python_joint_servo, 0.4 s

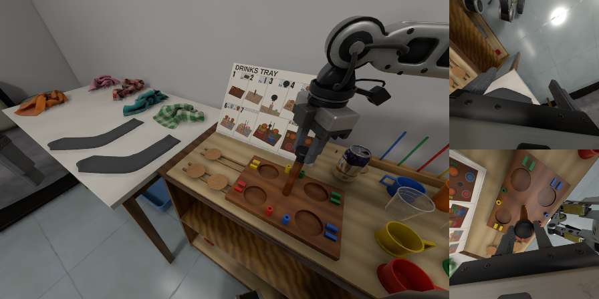R joints 126 65 -112 123 -72 91 147, 349 -257 197, -1 0 -100, -100 3 1, 38. L joints 135 70 -113 118 -68 100 -133, 345 300 244, 0 0 -100, 0 100 0, 110. Torso joints 342. Base. Head -13 41. Camera 122 -18 443, 73 -17 -66, -22 -98 0
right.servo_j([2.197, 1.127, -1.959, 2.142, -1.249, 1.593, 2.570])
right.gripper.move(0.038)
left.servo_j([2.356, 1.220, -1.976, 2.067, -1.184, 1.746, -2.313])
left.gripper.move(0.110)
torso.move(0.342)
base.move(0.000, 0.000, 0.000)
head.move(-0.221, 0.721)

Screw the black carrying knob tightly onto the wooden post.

right.servo_j([2.195, 1.127, -1.960, 2.143, -1.251, 1.591, 2.575])
right.gripper.move(0.048)
left.servo_j([2.356, 1.219, -1.976, 2.067, -1.184, 1.745, -2.313])
